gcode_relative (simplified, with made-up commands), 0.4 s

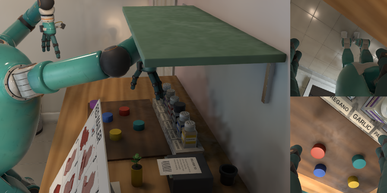R 498 -321 116, -1 1 -100, 18 -98 -1, 126, tips 0 -74 146, 12 74 147, -12 74 147. L 321 197 195, 0 1 -100, 0 -100 -1, 126, tips 0 75 145, 12 -74 147, -12 -74 147. Base. Camera -244 -1289 617, 56 73 -40, 79 -61 0

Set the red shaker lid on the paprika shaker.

T1 G91 G1 X-9.0 Y4.1 Z-18.8 A-0.5 B-8.2 C-14.2 S104.0
T1 M100 (thumb) 0.0 14.8 0.0
T1 M100 (index) 0.0 -14.8 -0.2
T1 M100 (middle) 0.0 -15.3 -0.2
